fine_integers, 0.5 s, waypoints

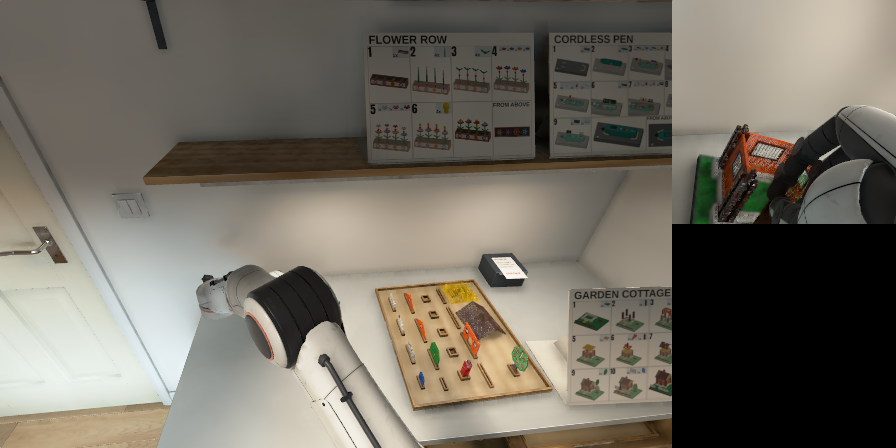R 742 270 68, 26 -11 -96, 62 -74 26, 0, tips 24 72 171, 32 89 177, 7 45 138, -13 47 96, -28 49 86. Base. Camera 31 150 823, 84 -7 -54, -9 -100 0
74158,26959,6760,27386,10278,3112,0,2353,7227,17060,3214,8861,17656,698,4530,13777,-1273,4716,9557,-2780,4881,8574,0,0,0

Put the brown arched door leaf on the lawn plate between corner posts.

74139,26964,6463,27386,10283,3112,0,1541,8370,16465,3062,7984,17375,758,4008,13120,-1353,4659,9467,-2689,4901,8605,0,-9,0
